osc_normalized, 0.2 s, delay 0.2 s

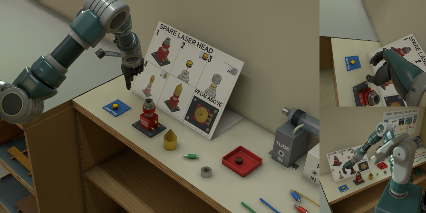R 563 -317 155, 0 -1 -100, 97 25 0, 38, tips 15 20 124, 24 73 125, 6 73 126, -10 41 66, -22 39 59. Base. Camera -966 -790 1222, 78 18 -59, 24 -97 1

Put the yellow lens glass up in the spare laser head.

[0.049, 0.117, -0.252, 0.003, -0.001, 0.059, 0.20, 0.000, 0.000, 0.000, 0.000, 0.000, 0.000, 0.000, 0.000, 0.000, 0.000, 0.000, 0.000, 0.000, 0.000, 0.000, 0.000, 0.000, 0.000]
